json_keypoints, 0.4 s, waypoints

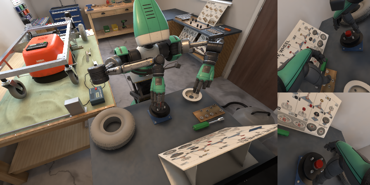R 491 -94 142, 4 2 -100, 89 -45 3, 96, tips 15 -12 123, 21 107 124, 4 107 125, -12 108 121, -28 105 102. L 526 113 185, 1 -1 -100, -65 76 -1, 44, tips 16 -17 124, 23 -76 125, 6 -76 125, -10 -40 66, -22 -39 59. Base. Camera 939 -349 690, -70 20 -69, 34 94 -7
{"right": {"points": [485.2, -96.0, 262.3, 438.9, -67.4, 140.7, 542.4, -119.6, 144.3], "thumb": [15.0, -12.4, 122.9], "index": [21.3, 106.6, 123.7], "middle": [3.8, 106.6, 125.1], "ring": [-12.2, 107.6, 121.1], "little": [-28.0, 104.8, 101.9]}, "left": {"points": [525.0, 114.1, 304.8, 505.2, 137.7, 184.4, 546.7, 88.8, 185.1], "thumb": [15.7, -16.8, 124.5], "index": [23.4, -76.1, 125.1], "middle": [6.2, -76.0, 124.7], "ring": [-9.7, -39.8, 66.0], "little": [-21.5, -38.7, 59.4]}, "base": [0.0, 0.0, 0.000]}

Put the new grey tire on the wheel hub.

{"right": {"points": [482.3, -109.3, 263.8, 435.3, -84.6, 141.5, 541.8, -130.4, 146.4], "thumb": [15.1, -12.1, 122.4], "index": [21.4, 106.5, 123.5], "middle": [3.7, 106.9, 125.2], "ring": [-12.3, 107.4, 121.2], "little": [-28.1, 104.9, 102.4]}, "left": {"points": [525.0, 114.1, 304.8, 505.2, 137.8, 184.4, 546.9, 88.6, 185.1], "thumb": [15.4, -16.4, 124.9], "index": [23.7, -75.9, 125.4], "middle": [6.2, -76.3, 124.6], "ring": [-9.7, -40.0, 65.6], "little": [-21.3, -38.7, 59.4]}, "base": [-0.1, 0.0, -0.001]}
